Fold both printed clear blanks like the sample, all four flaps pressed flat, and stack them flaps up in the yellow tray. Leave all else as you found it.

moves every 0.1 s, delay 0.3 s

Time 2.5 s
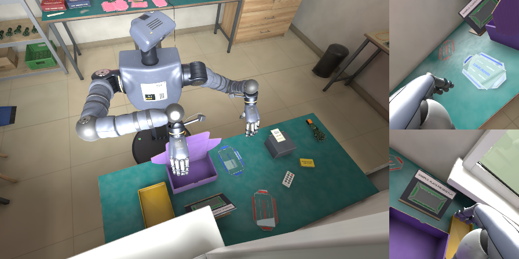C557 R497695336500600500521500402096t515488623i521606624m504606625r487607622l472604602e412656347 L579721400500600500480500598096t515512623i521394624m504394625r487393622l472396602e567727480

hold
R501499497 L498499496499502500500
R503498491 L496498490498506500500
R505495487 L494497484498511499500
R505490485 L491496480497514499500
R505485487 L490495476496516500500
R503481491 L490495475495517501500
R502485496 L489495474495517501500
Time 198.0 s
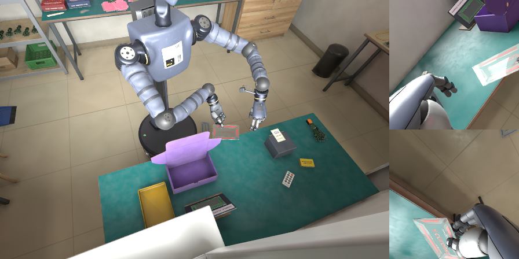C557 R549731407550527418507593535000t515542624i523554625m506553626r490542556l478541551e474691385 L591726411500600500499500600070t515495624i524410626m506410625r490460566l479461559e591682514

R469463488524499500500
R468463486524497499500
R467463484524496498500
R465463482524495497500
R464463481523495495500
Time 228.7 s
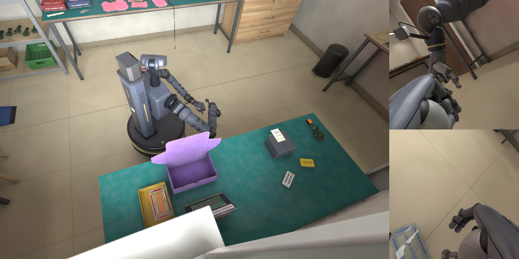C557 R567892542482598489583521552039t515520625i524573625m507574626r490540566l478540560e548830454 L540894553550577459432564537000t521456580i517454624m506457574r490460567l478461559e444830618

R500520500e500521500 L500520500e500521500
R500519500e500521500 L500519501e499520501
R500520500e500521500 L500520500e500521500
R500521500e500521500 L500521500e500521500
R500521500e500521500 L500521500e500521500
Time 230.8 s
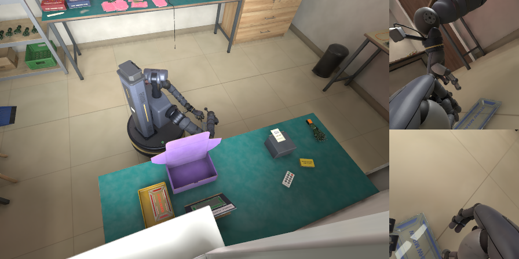C557 R566926542477596486582527551039t515520625i524573625m507574626r490540566l478540560e547861456 L541927551550576459432564536000t521456580i517454624m506457574r490460567l478461559e446862614

R499513500 L500513498
R500506500 L500505500
hold
hold
hold
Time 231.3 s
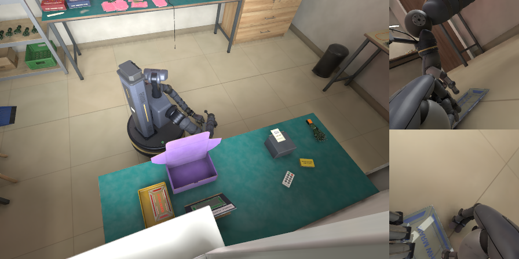C557 R564939542471594482579534551039t515520625i524573625m507574626r490540566l478540560e545866461 L543940547550576459432564536000t521456580i517454624m506457574r490460567l478461559e450868605

hold
L500503500
L500506500
L500506499
L500504500
L500504500
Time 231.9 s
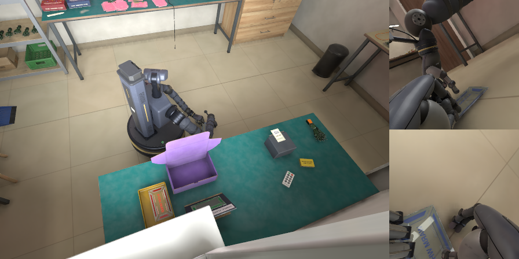C557 R564939543471594482579534551039t515520625i524573625m507574626r490540566l478540560e545867461 L543941548550576459432564536000t521456580i517454624m506457574r490460567l478461559e450868604

hold
hold
hold
R499500501497500504500 Li500498501
R498500502494500509500
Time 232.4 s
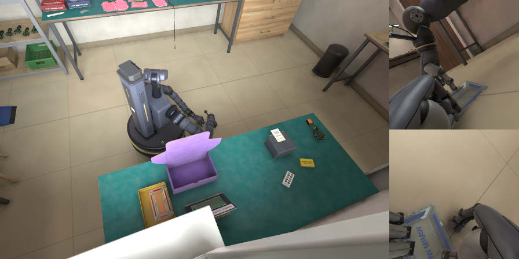C557 R564939543471594482579534551039t515520625i524573625m507574626r490540566l478540560e545867461 L543943548550576459432564536000t521456580i517454624m506457574r490460567l478461559e451869602

R498500503491501512500
R498499503490501512500
R497499504489502511500
R497499504488502510500 Li499499500
R496498505487503509500
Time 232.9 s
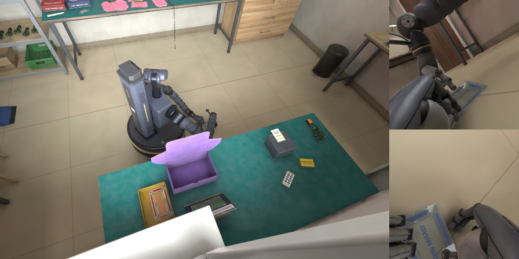C557 R563939543459587473574549546039t515520625i524573625m507574626r490540566l478540560e546867466 L543943548550576459432564536000t521456580i517452625m506457574r490460567l478461559e451869602

R495497505487504507500 Li500501500
R494496505488504504500 L499500500i499498501
R494495505489504502500 Li500499500
R494494505489504499500 L499500500i500501500
R493494504490504498500 L499500500
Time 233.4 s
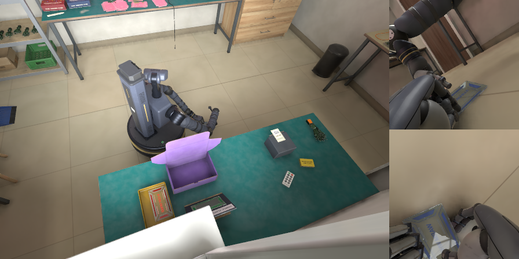C557 R560937545443571458566569528039t515520625i524573625m507574626r490540566l478540560e547867481 L543943548550576459432564536000t521456580i517451625m506457574r490460567l478461559e451869602

R494494504491504497500 L498500500
R494496503491503497500 Li500501500
R495496503493503498500
R497497502495502499500 L499501500
R498498501497501500500m500499500
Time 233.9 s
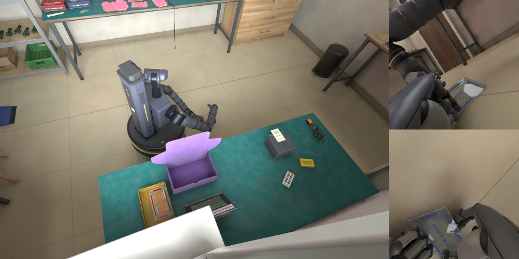C557 R556934547441564450569571510039t515520625i524574625m507574626r490540566l478540560e546867492 L542943548550576459432564536000t521456580i517451625m506457574r490460567l478461559e450869603

Li500501500
hold
Rm499499499
Rt500505500i500496500
Rm500499500
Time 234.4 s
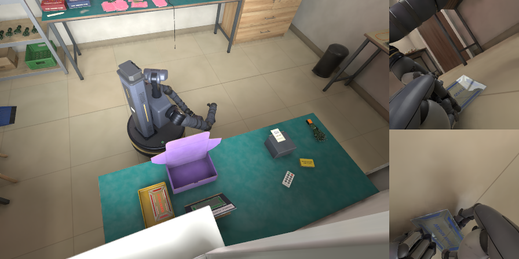C557 R555933547441561448570571503039t515520625i524574625m507574626r490540566l478540560e545867496 L541943548550576459432564535000t521456580i517452625m506457574r490460567l478461559e450870603

Rt500505500i500496500m501500500
Rt500505500i500501500
Rt500505500i500501500
Rt500505500
Rt500505500m499500500
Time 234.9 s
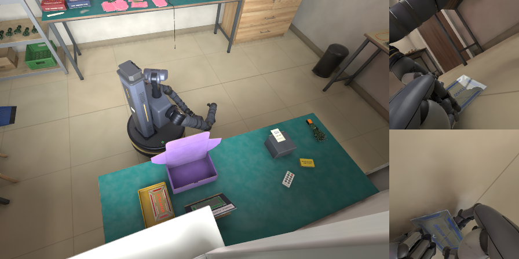C557 R555933547441561448570571503032t515525625i524570625m507574625r490540566l478540560e545867496 L541943548550576459432564535000t521456580i517452625m506457574r490460567l478461559e450870603

Rt499504500
Rt499504500
Rt500504500
Rt500504500 Li500502499
Rt500505500
Rt500504500 Li500503499
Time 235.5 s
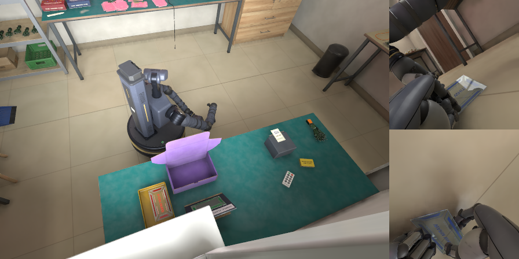C557 R555933547441561448570571503025t515533625i524572625m506574625r490540566l478540560e545867496 L541943548550576459432564535000t521456580i517452625m506457574r490460567l478461559e450870603

Rt500504500
Rt500505500 Li501503499
Rt500501499i500499500m500499500 Li500502499
Rt500505497i500496499m500497499r500501499l501500499
Rt501509496i499494499m500494499r500500497l501500497
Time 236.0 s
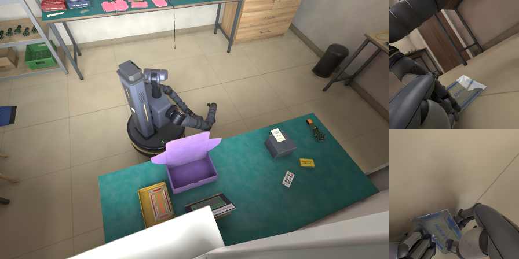C557 R555933547441561448570571503019t515539625i524572625m506574625r490540566l478540560e545867496 L541943548550576459432564535000t521456580i517452625m506457574r490460567l478461559e450870603

Rt501511496i499493499m500494499r500500497 L500501500i500501500
Rt501507497m500496499r500500497l500500497 Li500499500
Rt500504498i500496499m500497499r500500497l500500498 Li500501500
Rt500502499r500500497l500500498
Rr500500497l501501498
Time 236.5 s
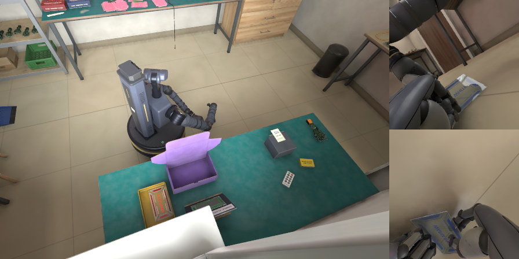C557 R555933547441561448570571503004t516549621i523567625m506569624r490540563l479540557e545867496 L541942548550576459432564535000t521456580i517453624m506457574r490460567l478461559e450870603

Rr500501497l501501498
Rl500501498 Li500499500
Rr500501498l500500498
Rl500500498 L499501500
Rr500501499l500501498 Li500499500
